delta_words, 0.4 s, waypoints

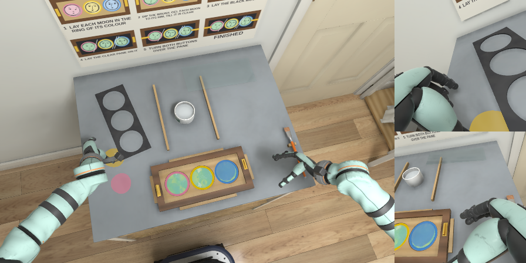R 294 836 206, -74 63 -23, 5 39 92, 81, tips 13 -10 103, 18 89 104, 3 90 105. L -253 945 291, 21 95 23, 67 3 -74, 61, tips 13 11 103, 13 -89 104, 5 -37 62. Base. Camera 980, 6 93 36, 100 -6 0

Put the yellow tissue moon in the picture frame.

R right 0t500500500i500500500m500500500 L left 10 down 4 near 12 tipnear 1 ccw 27 tipleft 2 close 1t500500500i500500500m500500500 B500500500
